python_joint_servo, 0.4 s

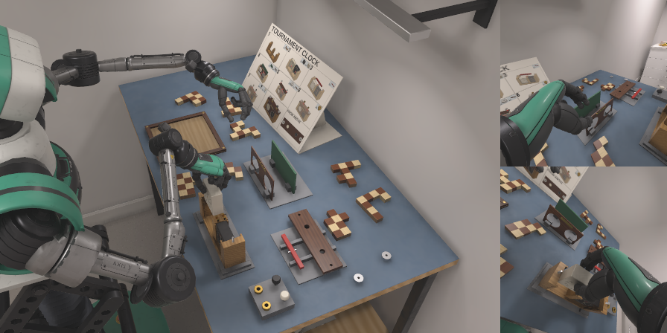R joints 48 18 -62 114 14 -105 62, 434 8 167, -1 -9 -100, 100 0 -1, 27, tips 16 25 124, 24 67 125, 6 67 126, -10 42 56, -22 42 51. L joints 59 54 -58 72 126 -48 -27, 594 221 206, -5 -63 -77, -88 39 -26, 22, tips 15 -28 124, 24 -65 125, 7 -66 125, -10 -40 66, -22 -38 60. Torso joints 320. Base. Camera 197 -835 1096, 28 66 -70, 92 -39 0
right.servo_j([0.836, 0.308, -1.079, 1.981, 0.247, -1.830, 1.077])
right.gripper.move(0.027)
right.move_thumb(0.016, 0.025, 0.124)
right.move_index(0.024, 0.067, 0.125)
right.move_middle(0.006, 0.067, 0.126)
right.move_ring(-0.010, 0.042, 0.056)
right.move_little(-0.022, 0.042, 0.051)
left.servo_j([1.036, 0.941, -1.019, 1.257, 2.196, -0.841, -0.463])
left.gripper.move(0.022)
left.move_thumb(0.015, -0.028, 0.124)
left.move_index(0.024, -0.065, 0.125)
left.move_middle(0.007, -0.066, 0.125)
left.move_ring(-0.010, -0.040, 0.066)
left.move_little(-0.022, -0.038, 0.060)
torso.move(0.320)
base.move(0.000, 0.000, 0.000)

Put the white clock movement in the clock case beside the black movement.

right.servo_j([0.809, 0.335, -1.062, 1.999, 0.253, -1.791, 1.085])
right.gripper.move(0.012)
right.move_thumb(0.017, 0.047, 0.118)
right.move_index(0.022, 0.056, 0.122)
right.move_middle(0.006, 0.056, 0.121)
right.move_ring(-0.010, 0.043, 0.056)
right.move_little(-0.021, 0.042, 0.051)
left.servo_j([1.035, 0.942, -1.019, 1.258, 2.195, -0.840, -0.462])
left.move_index(0.023, -0.065, 0.125)
left.move_middle(0.007, -0.065, 0.125)
left.move_ring(-0.010, -0.041, 0.066)
left.move_little(-0.021, -0.038, 0.060)
